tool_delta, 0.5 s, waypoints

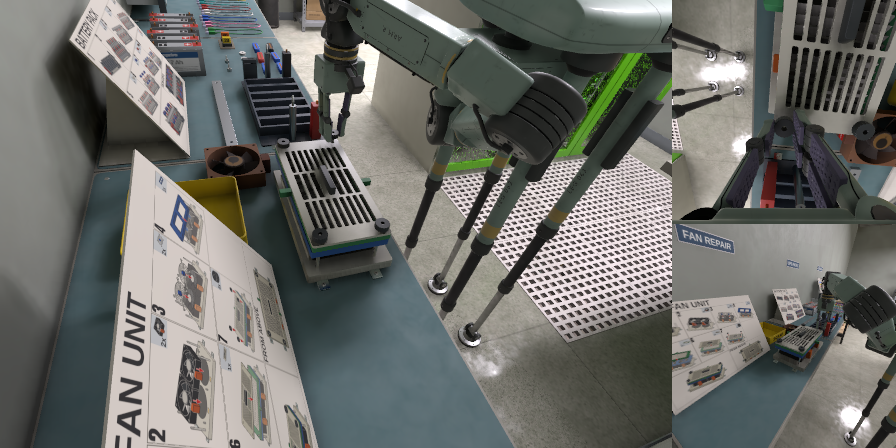R 31 388 688, 0 100 0, -91 0 -41, 23. Base. Camera 513, 7 70 71, 100 -9 0

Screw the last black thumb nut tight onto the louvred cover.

R500500507500500500492 B499500500
